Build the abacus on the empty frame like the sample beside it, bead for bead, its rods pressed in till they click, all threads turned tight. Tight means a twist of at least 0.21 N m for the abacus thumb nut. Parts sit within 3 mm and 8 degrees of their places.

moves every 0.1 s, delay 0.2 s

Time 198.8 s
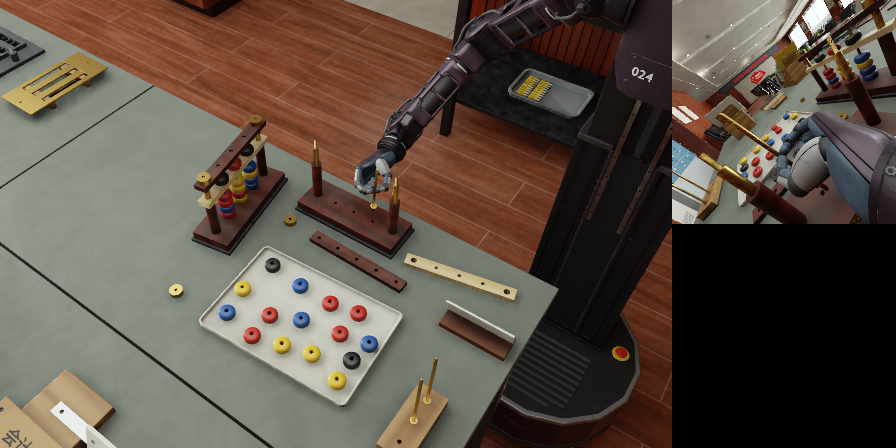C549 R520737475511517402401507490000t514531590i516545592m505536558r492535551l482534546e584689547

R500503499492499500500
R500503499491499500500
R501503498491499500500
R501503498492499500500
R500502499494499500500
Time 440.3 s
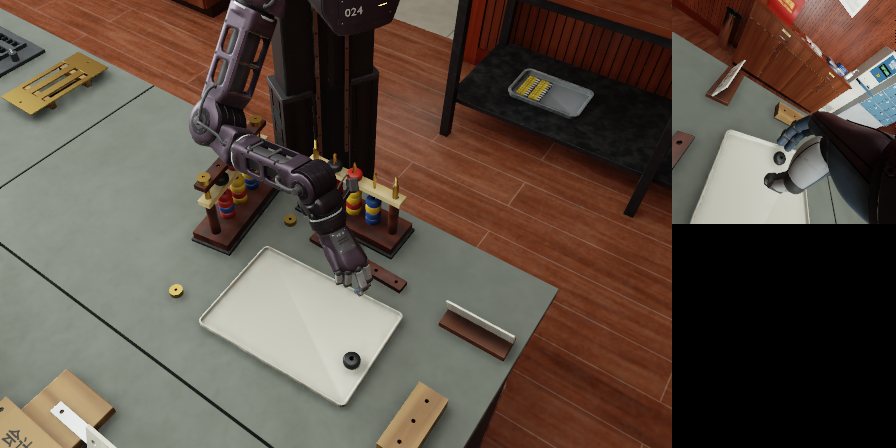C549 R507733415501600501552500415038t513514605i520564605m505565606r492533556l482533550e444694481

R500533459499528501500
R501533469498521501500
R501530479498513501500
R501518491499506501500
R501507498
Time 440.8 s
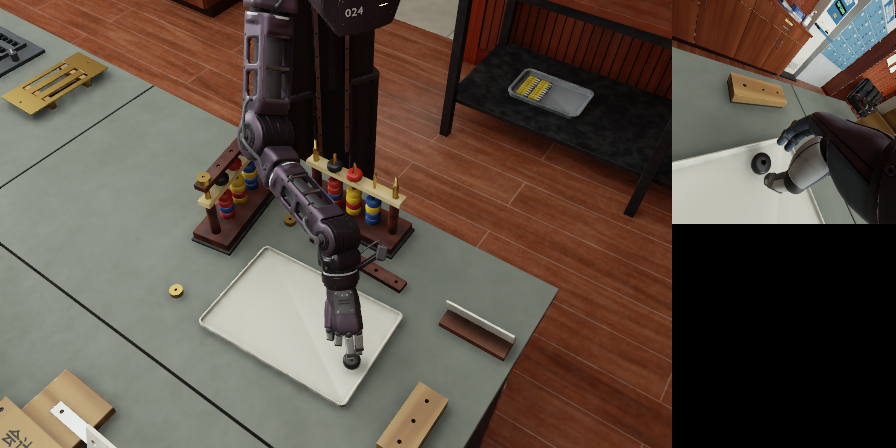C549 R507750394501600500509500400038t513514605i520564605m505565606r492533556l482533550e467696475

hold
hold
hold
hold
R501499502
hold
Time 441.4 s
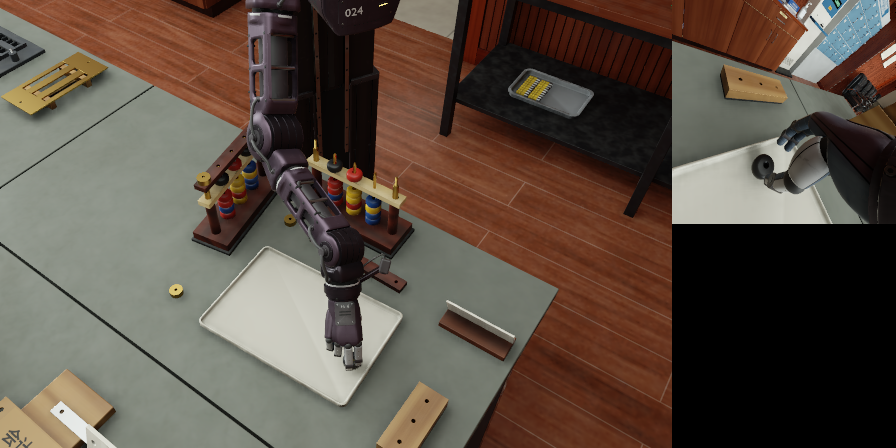C549 R507753393500600500505500400038t513514605i520564605m505565606r492533556l482533550e472696473

hold
hold
R501509503
R502518505t500505500i500495500m500494500
R501521504
R500518502t500505500i500495500m500495500
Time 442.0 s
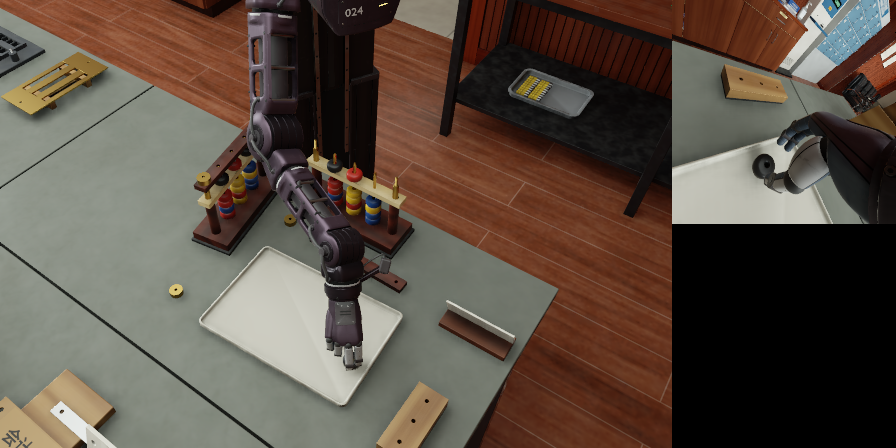C549 R507754393500600500506500400038t513514605i520564605m505565606r492533556l482533550e472696474

R501511501t500503499i499498499m500498499
R501504501t500508498i499496499m500496498r500501498l500500499
Rt501510498r500500497l500500498
Rt501511498i500495499m500496499
Rt501511498i500494499m500496499r500500498l501500498
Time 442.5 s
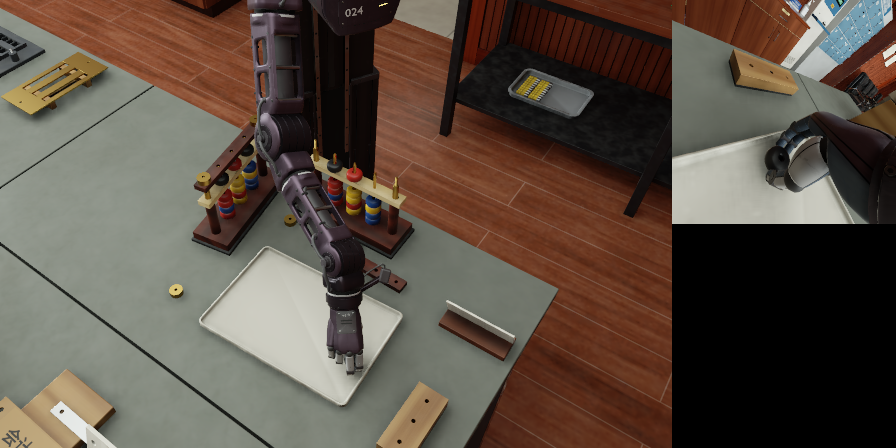C549 R507762394500600500506500400028t513518604i520560605m505559605r492534555l482533550e475696474

Rt501512498m500495499r500500498l501501498
Rt501513497i499493499m500494498r500500498
Rt501514496i499492498m500493498r500500498l500500498
hold
R500499500t501514496r500500498l500500498
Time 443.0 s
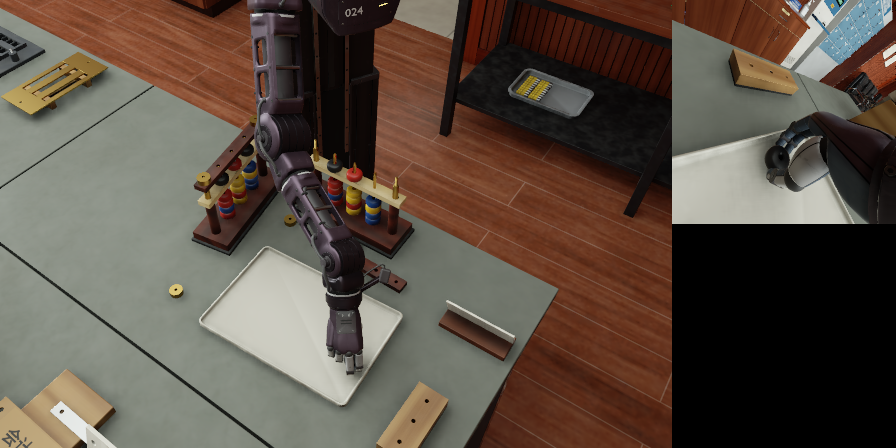C549 R507762394500600500506500400027t513520604i520559605m505559605r492534551l483534547e475696474

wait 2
Rt502515497r500501498l500501499
hold
R500496501
R500491501
R501483508500497500500t502514497r499501499l500501499
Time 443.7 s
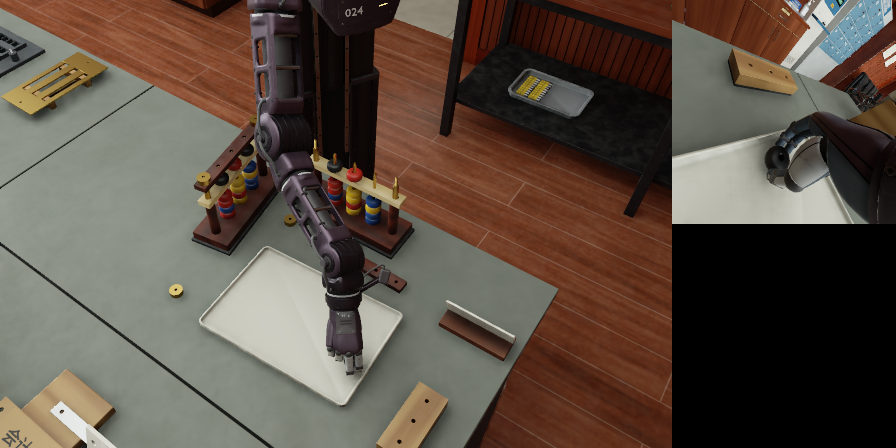C549 R507762394500600500506500400026t512520604i521559605m505558605r492534548l482534544e475696473

R504475519500492500500m500494499
R505471531500485500500t502513497i499493499
R506469538500478500500m500495499r500501500
R506470542500474500500t501511497i499494499
R507471543501472500500t501510498i499495499m499496498
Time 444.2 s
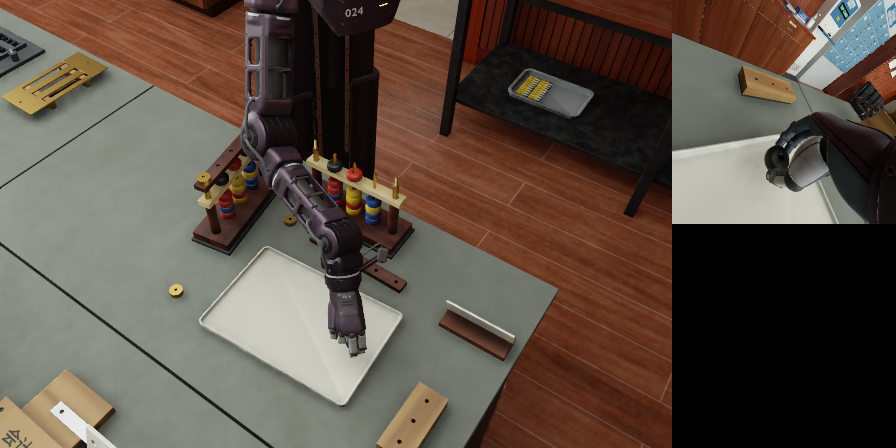C549 R508752400500600499517500401027t513519604i521559605m506558605r491535547l482535543e466699479

R507473544501472500500t501508498
R507473544501472500500m500497499e464487501
R508474544501472500500t501510498i499494499m500496499e467485498
R508474544501472500500t501513497i499493498m500495498
R507475544501473500500t501514497i499492498
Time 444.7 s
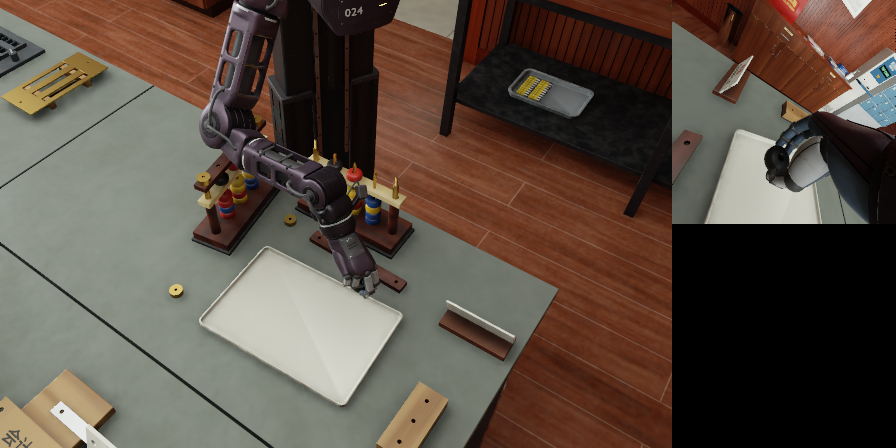C549 R511737422499600499561499420027t513519604i520559605m505558605r492536547l482536543e446697484

R507476544501473500500
R507477545501472500500t501515497m500495499
R508477545501472500500
R508478546501472500500t501515496
R508479546501473500500t501514496
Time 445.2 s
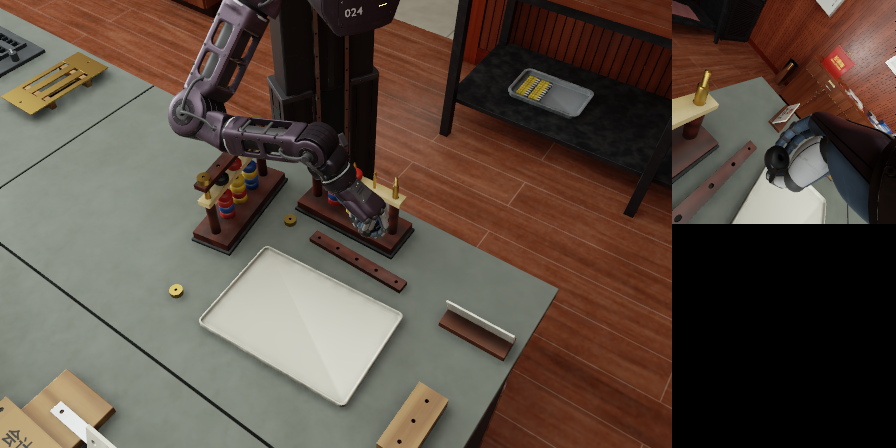C549 R515723447499600499593500464026t513519604i520559605m505558605r492536547l482536543e433688481

R508482545501474500500t501512498i499494499e498490490
R508487544501475500500t501510498m500495499e500489487
R507494538501480500500
R505504527501488500500t501510498i499494499m500496499
R504507517t501508498i499495499m500497499
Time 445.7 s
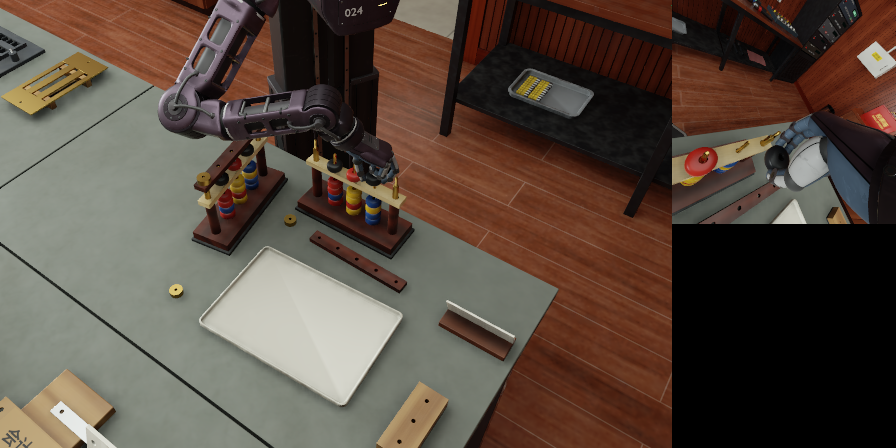C549 R519714469500600499600500506027t513519605i520559605m505558605r492536547l482536543e432683477

R502505508t501507499i499496499
R501501502500499500500t501506499m500498499r500500501l500499501
Rt500507499
Rt500509498i499495499m500497499
R501503499t501511498i499494499m500496499
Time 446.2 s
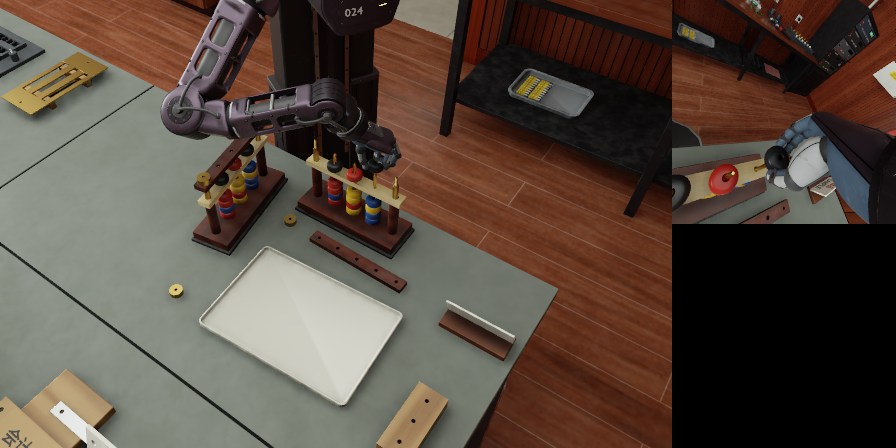C549 R520716477500600500599500517028t513519605i520559605m505558605r492536547l482535543e433685478

R501507499r500500499
R501512499m500495499l500500499
R501516500
R501521500t501509498m500496499
R501526500t500509498i500495499m500497499
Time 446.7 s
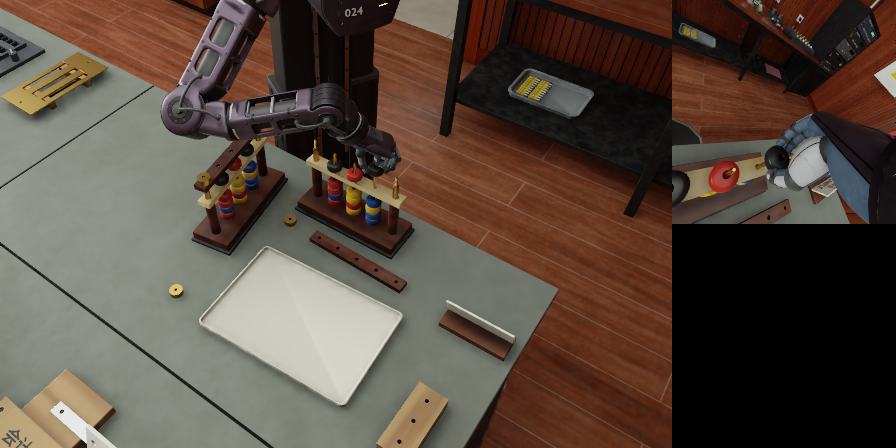C549 R520719476500600500598500517027t513519605i520559605m505558605r492536548l481535544e433685479

R501523500t500504499i500497499m500499499
R501512500t500501500i499500500m500500501
Rt500498500i499502500m500502500
Rt500496500i500504500m500504500
Rt500495500i500506500m500507499r500500501l500500501
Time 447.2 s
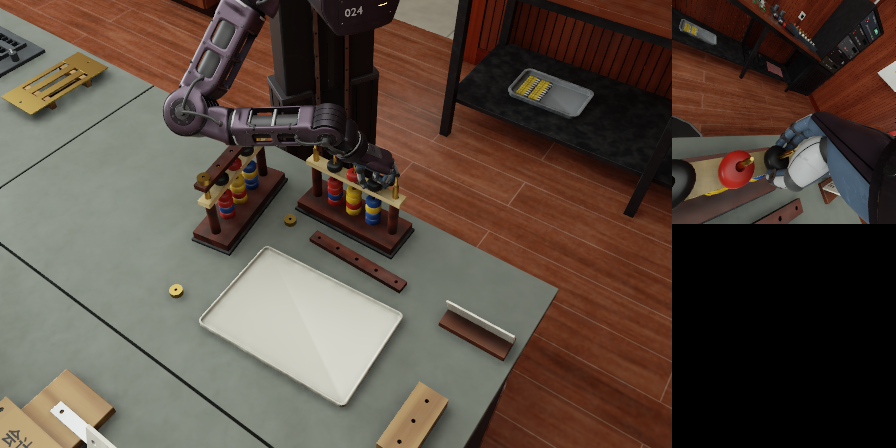C549 R520729476500600500598500517028t513518605i520560605m505558605r492536547l481535543e433688482

Ri500503500m500505500r500497503l500499503
Rt499499500i500501500r500498505l501498504
Rr500499503l501499504
Rr500500502
Rr500500502l500500502
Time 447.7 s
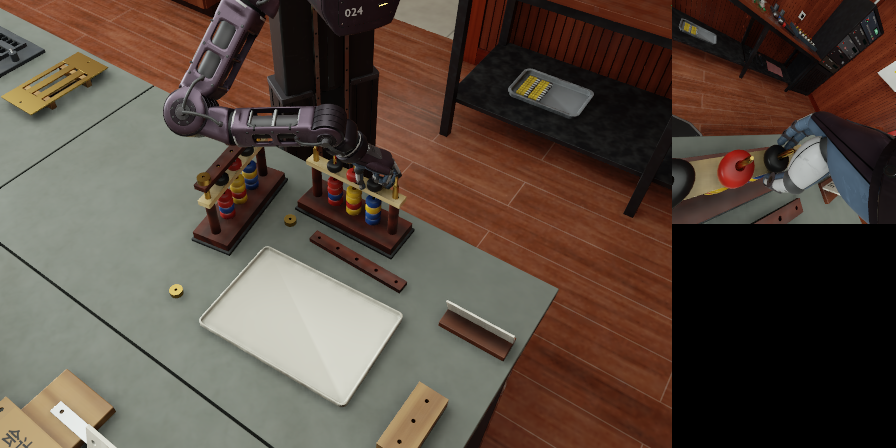C549 R520729476500600500598500517039t513513605i519565605m505565605r492534550l481533545e433688482

hold
Rr500500502l500500501
Rr500500502l501500501
R501493500l501500501
R501482501
R500473498500498500500t500504500i500498500m500498500
R497470493500494500500t501509499i500496500m500496499r500500499l500500499
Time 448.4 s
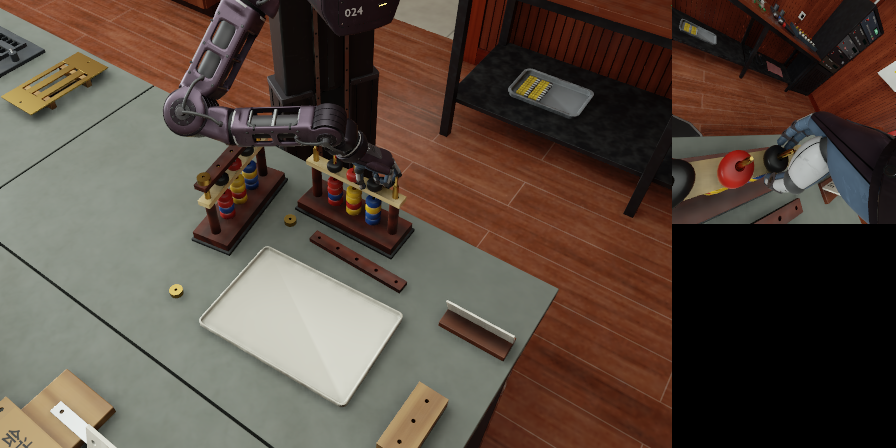C549 R520728476500600500598500517038t512514605i520565605m505565606r492534555l482533549e433687482

R493477484500490500500t500504500i500498500m500498500r500500501l500500501
R489492475500486500500t500498500i501500500
R487509470501483500500i500501500m500501500l500500501
R487525469501480500500i500501500
R488538473500479500500
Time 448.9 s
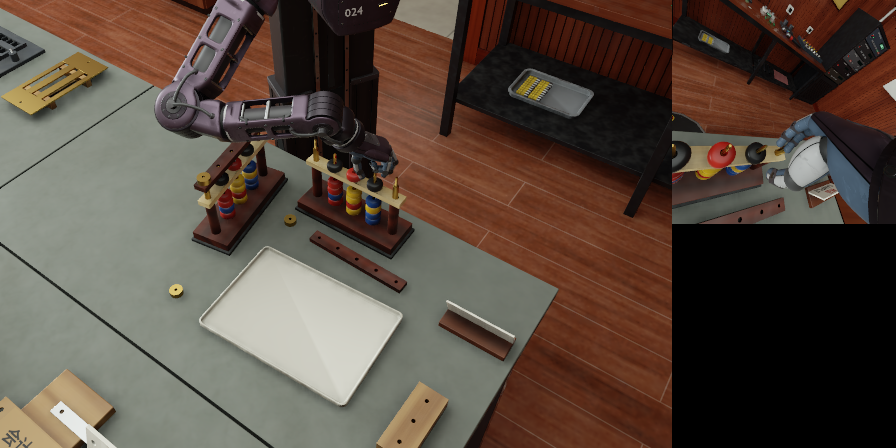C549 R517717470500600499595500531031t513519604i520562605m505562605r492534555l482533550e432680474

R491545478499478500500e516506492
R493548484499477500500e521507491
R495550488499477500500e526507489
R497547493499481501500e526506490
R499539497499486501500e523505492
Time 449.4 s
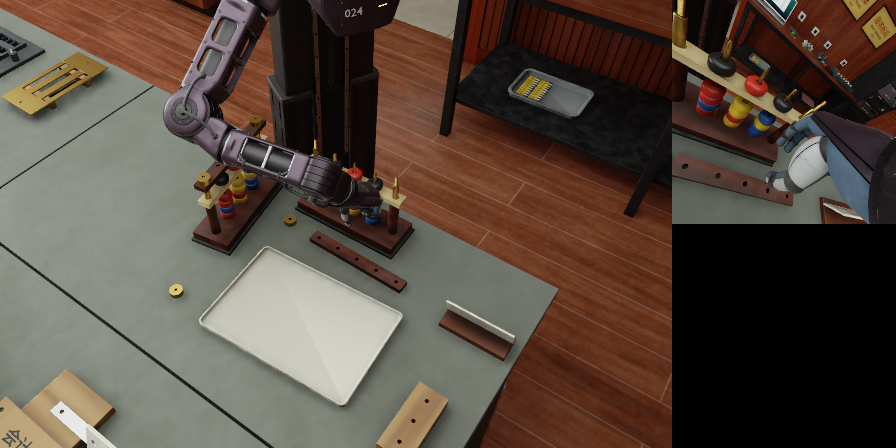C549 R511737456500600500577499564035t513516605i520563605m505563605r492534556l482533550e438681470

R499526499499491500500e515504496
R500512500
hold
hold
hold
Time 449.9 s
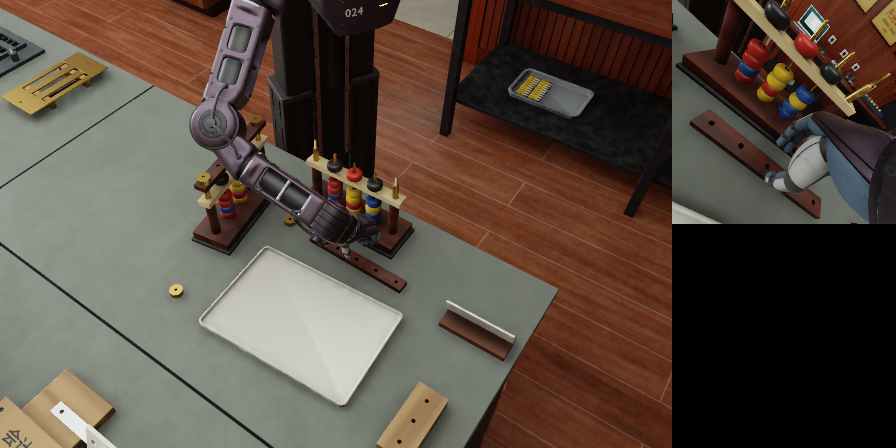C549 R510754454500600500560500580035t513516605i520563605m505563605r492534556l482533550e448684467

R500510502
R499519502
R499523502
R500519501
R500512501
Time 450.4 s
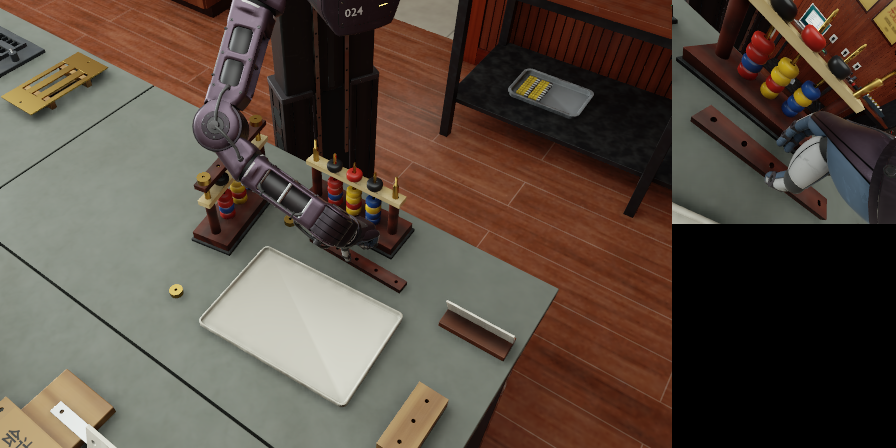C549 R510758454500600500560500580035t513516605i520563605m505563605r492534556l482533550e449685468

hold
hold
Rt500505500i500495500m500495500
hold
Rt500505500i500495500m500495500
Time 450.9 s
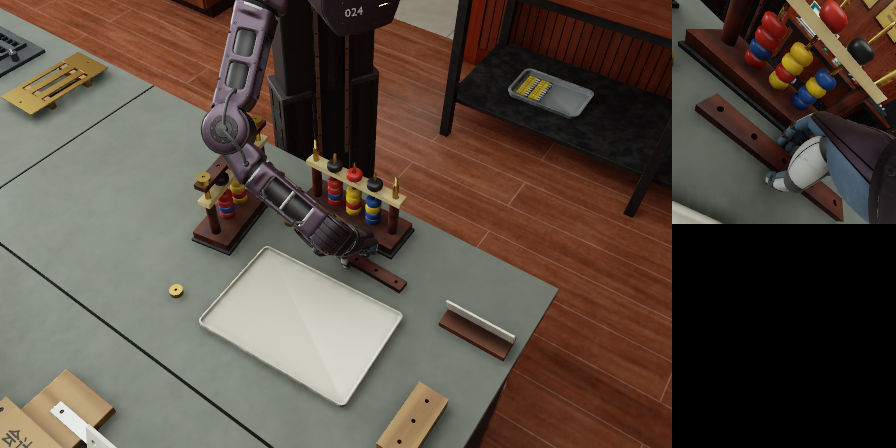C549 R509763454500600500560500580035t513516605i520563605m505563605r492534556l482533550e452688469

Rt500504500i500495500m500495500
Rt500499500i500495500m501500500
Rt501510498i499495499m500496499r500500499l500500499
Rt502522493i499491497m500491496r500500497l500500498
Rt503531488i498488495m499487494l501500498
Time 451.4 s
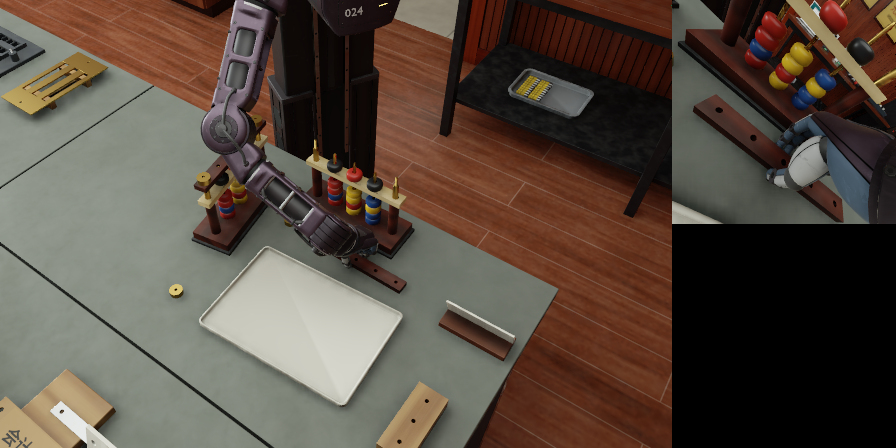C549 R509763455500600500560500580026t513519605i520556606m505558605r492534556l482533550e452688469

Ri498487495l501500498
Ri498485495m499486494r500500498l501500498
Rr500500498
Rr500500498l500500498
hold
R501498501r500500498l500500498
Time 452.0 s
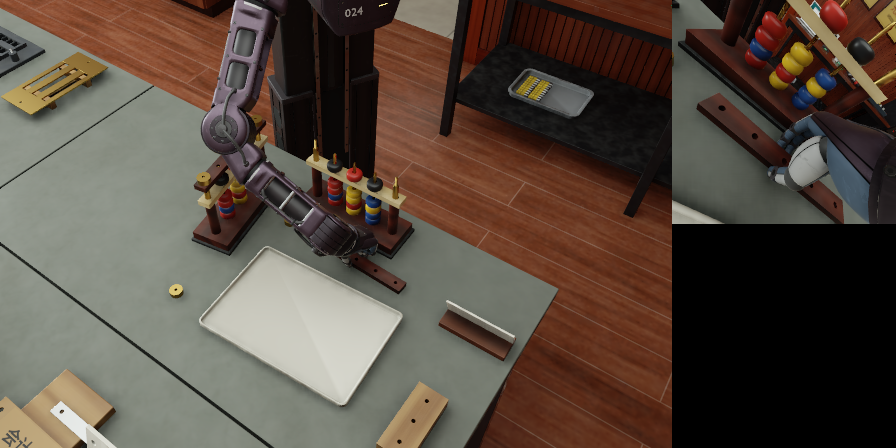C549 R509763454500600500560500580022t513522604i519557605m505557605r492533551l483533546e452688469

R501493501
R501485500
R501473501r500501498l500501499
R500463502
R500455504500499500500
R501451507e482473487
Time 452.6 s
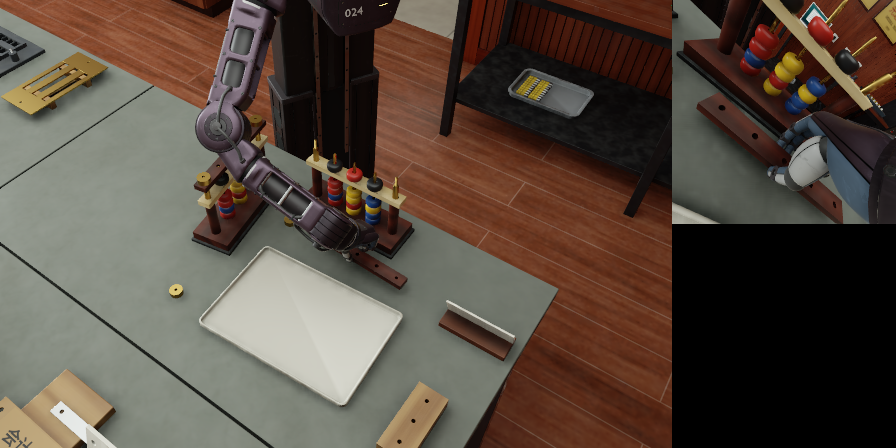C549 R509757454500600499560500580022t513522604i519557605m505557605r492534549l482533545e449685468

R501449511t502528489m500486495r499501499l500501499e482470486
R500450514501499500500e483469488
R500451519e485473492
R500454524
R500459531500499501500
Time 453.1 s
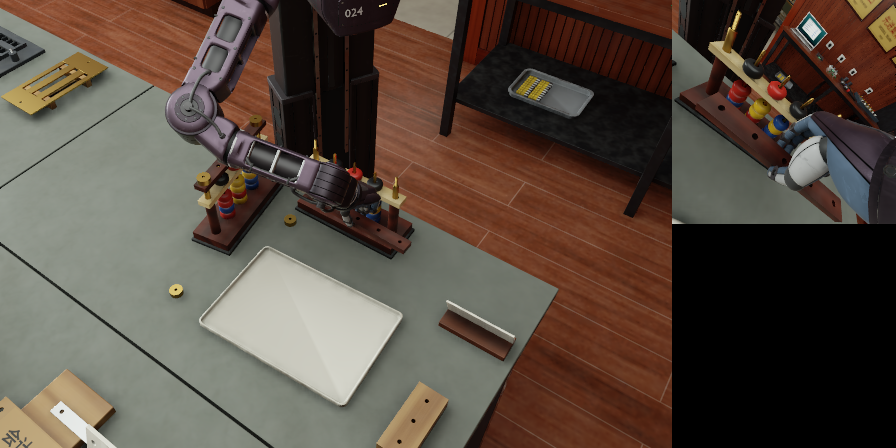C549 R509732458500600499559501581022t512522604i520557605m505557605r491535547l482535543e439672462

R500465536
R500476540501499500500
R500487540
R500500531
R500508521
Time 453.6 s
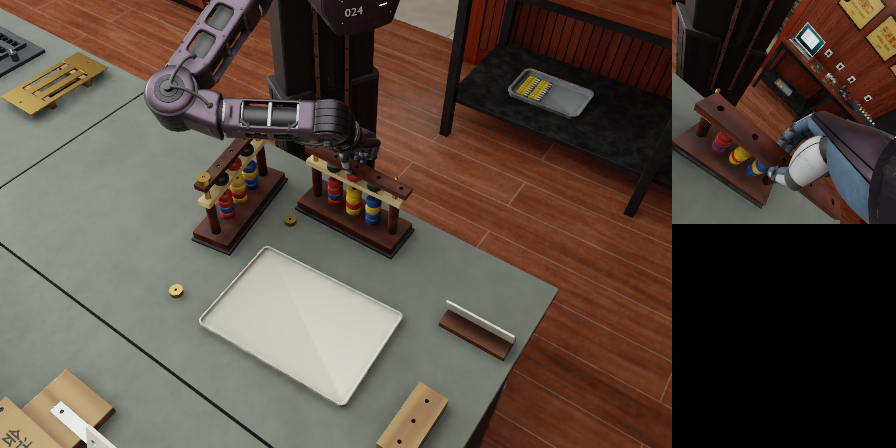C549 R509712477500600499558501581022t512522604i520557605m506557605r491535547l482535543e432665462

R501507511
hold
hold
R501500500
hold
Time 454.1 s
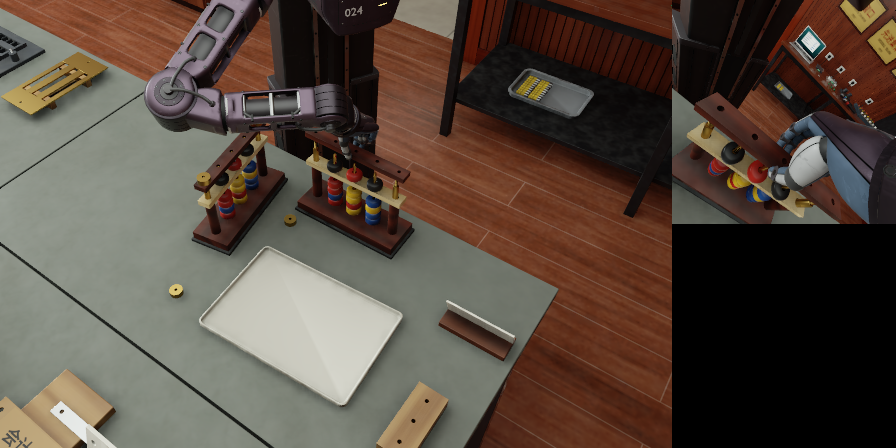C549 R509714485500600500558500581022t512522604i520557605m506557605r491535547l482535543e432666464

hold
R499501502499500498500
R498502502498500497500
R498501502498501498500
hold
hold
